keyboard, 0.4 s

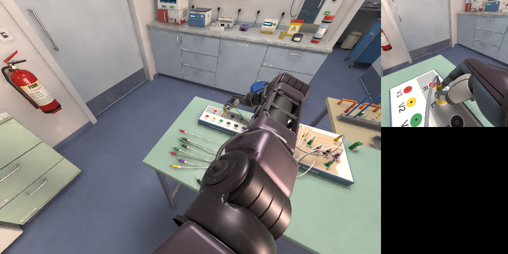R 188 488 580, -70 70 -15, -21 0 98, 1, tips 14 29 105, 13 48 107, 5 38 52, -8 36 47, -18 35 43. Base. Head -56 48. Camera 1412, 0 74 67, 100 0 0

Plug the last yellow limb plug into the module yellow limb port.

> d1 f2 x1
